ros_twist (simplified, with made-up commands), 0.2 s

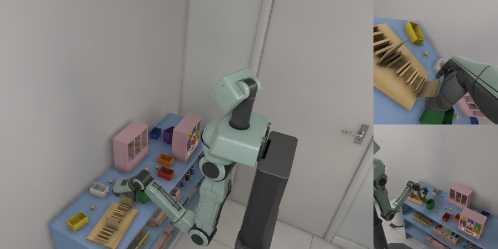R 532 -93 84, 2 -34 -94, 100 7 0, 49, tips 19 10 149, 19 103 150, 8 52 89, -14 49 79. Base. Camera -113 918 1375, 27 -77 -57, -92 -38 8

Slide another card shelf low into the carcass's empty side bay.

twist: {linear: {x: 0.000, y: 0.000, z: 0.000}, angular: {x: 0.00, y: 0.00, z: 0.00}}
gripper: {position: 0.046}
thumb: {thumb_x: 0.000, thumb_y: 0.016, thumb_z: 0.000}
index: {index_x: 0.000, index_y: -0.014, index_z: 0.000}
middle: {middle_x: 0.000, middle_y: 0.000, middle_z: 0.000}
ring: {ring_x: 0.000, ring_y: 0.000, ring_z: 0.000}
cmd_vel: {linear: {x: 0.000, y: 0.000}, angular: {z: 0.00}}
